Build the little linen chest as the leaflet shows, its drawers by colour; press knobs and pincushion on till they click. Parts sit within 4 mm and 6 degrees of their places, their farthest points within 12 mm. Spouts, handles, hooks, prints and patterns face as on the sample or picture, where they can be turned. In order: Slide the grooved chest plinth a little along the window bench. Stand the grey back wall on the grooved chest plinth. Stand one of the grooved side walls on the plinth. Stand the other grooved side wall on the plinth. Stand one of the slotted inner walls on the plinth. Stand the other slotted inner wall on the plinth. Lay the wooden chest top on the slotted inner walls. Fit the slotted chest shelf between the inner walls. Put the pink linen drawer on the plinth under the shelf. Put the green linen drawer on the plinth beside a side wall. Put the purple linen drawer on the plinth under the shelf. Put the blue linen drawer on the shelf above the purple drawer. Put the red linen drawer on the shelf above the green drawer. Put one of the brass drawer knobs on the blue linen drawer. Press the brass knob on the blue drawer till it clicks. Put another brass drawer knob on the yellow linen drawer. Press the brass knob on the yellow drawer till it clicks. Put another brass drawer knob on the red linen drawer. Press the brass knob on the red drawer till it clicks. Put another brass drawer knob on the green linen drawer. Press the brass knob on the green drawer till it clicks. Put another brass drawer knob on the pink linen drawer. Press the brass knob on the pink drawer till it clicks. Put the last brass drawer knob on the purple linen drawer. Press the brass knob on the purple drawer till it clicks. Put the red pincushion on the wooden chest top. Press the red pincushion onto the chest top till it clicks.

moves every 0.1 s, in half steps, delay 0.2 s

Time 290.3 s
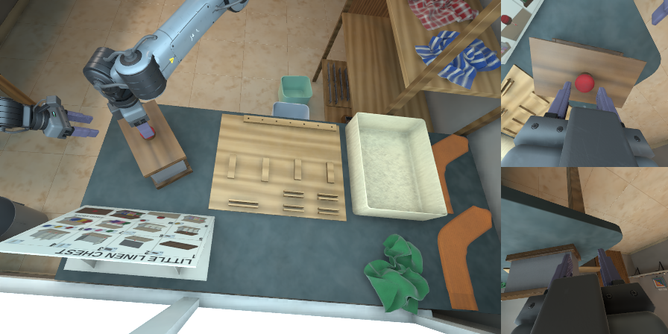C567 R381678359553578532448501585050e319564373 L433653345500600500447500585050e492583398

L500500500500500500460
L500500500500500500460
hold
L500500500500500500468
hold
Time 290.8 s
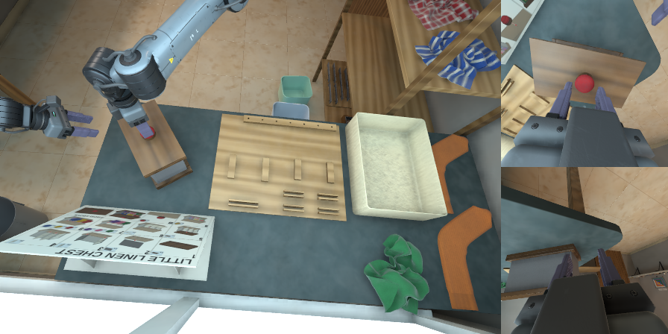C567 R381678359553578532448501585050e319564373 L433653345500600500447500585032e492583398

hold
hold
hold
hold
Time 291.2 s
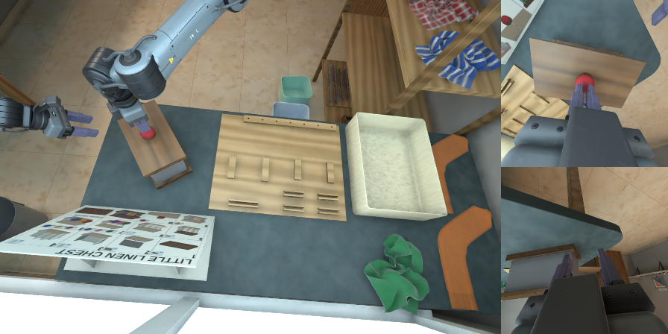C567 R381678359553578532448501585050e319564373 L433653345500600500447500585006e492583398

L500504500
L500510500
L501514501
L503516503
